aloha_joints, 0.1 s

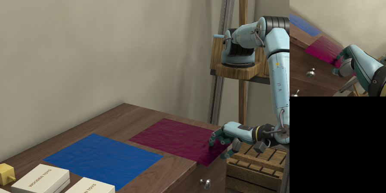R joints -37 69 -5 67 -47 99 146, 818 120 819, 0 -58 -82, -8 -81 58, 23, tips 15 21 124, 15 73 125, 6 44 74, -10 40 66, -21 39 60. Torso joints 586. Camera 1825 557 1389, -76 -55 -34, -58 82 -2
[-0.639, 1.199, -0.088, 1.168, -0.824, 1.720, 2.548, 0.24, 0.015, 0.021, 0.124, 0.015, 0.073, 0.125, 0.006, 0.044, 0.074, -0.010, 0.040, 0.066, -0.021, 0.039, 0.060, 0.586]

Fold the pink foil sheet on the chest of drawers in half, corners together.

[-0.631, 1.178, -0.095, 1.205, -0.828, 1.700, 2.551, 0.20, 0.015, 0.023, 0.124, 0.015, 0.071, 0.125, 0.006, 0.044, 0.073, -0.010, 0.040, 0.066, -0.021, 0.039, 0.060, 0.586]
